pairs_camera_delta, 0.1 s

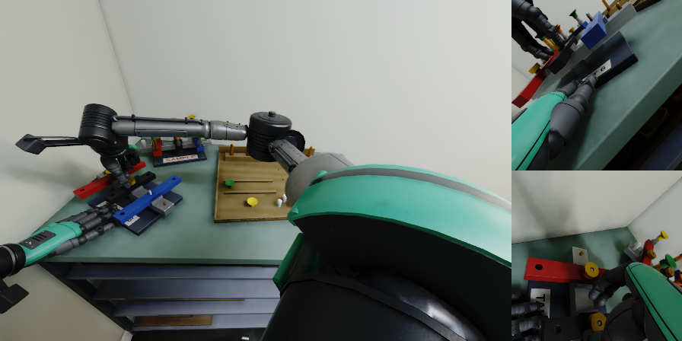R -382 24 492, -10 81 58, -55 -53 64, 36, tips 8 18 125, 23 69 125, 6 69 125, -10 40 66, -21 39 60. L -435 203 451, -5 59 81, -28 76 -58, 30, tips 55 -104 74, 26 -144 97, 4 -154 101, -18 -145 97, -39 -121 88. Base. Head -55 31. Camera 1302, 11 -81 -58

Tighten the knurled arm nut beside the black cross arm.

R: position x=+12 y=+10 z=-9 rotation rx=+0.1 ry=+0.1 rz=+0.2 grip=-7 thumb thumb_x=+8 thumb_y=+7 thumb_z=+0 index index_x=+0 index_y=+0 index_z=+0 middle middle_x=+0 middle_y=+0 middle_z=+0 ring ring_x=+0 ring_y=+0 ring_z=-1 little little_x=+0 little_y=+0 little_z=+0 | L: position x=-2 y=+24 z=+10 rotation rx=-6.6 ry=-0.5 rz=+0.7 grip=-15 thumb thumb_x=+0 thumb_y=+0 thumb_z=+0 index index_x=+0 index_y=+13 index_z=+12 middle middle_x=+2 middle_y=+29 middle_z=+23 ring ring_x=+0 ring_y=+1 ring_z=+1 little little_x=+0 little_y=-2 little_z=-3 | base forward=+0 left=+0 turn_left=+0.0
